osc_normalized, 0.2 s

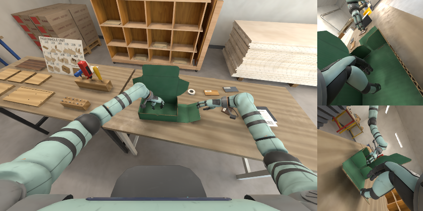R 493 -269 80, 29 34 -89, 8 92 38, 34, tips 13 16 104, 17 62 105, 3 63 105. L 528 7 37, 0 0 -100, -25 97 0, 38, tips 13 -14 104, 18 -64 105, 3 -65 106. Base. Head 0 49. Camera 94 -2 608, 62 0 -78, 0 -100 0

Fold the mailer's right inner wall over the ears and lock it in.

[0.000, 0.000, 0.000, 0.000, 0.000, 0.000, 0.15, 0.000, 0.000, 0.000, 0.000, 0.000, 0.000, 0.000, 0.000, 0.000, -0.006, -0.046, -0.143, 0.000, 0.000, 0.000, 0.07, 0.000, 0.000, 0.000, 0.000, 0.000, 0.000, 0.000, 0.000, 0.000, 0.000, 0.000, 0.000, 0.000, 0.000]
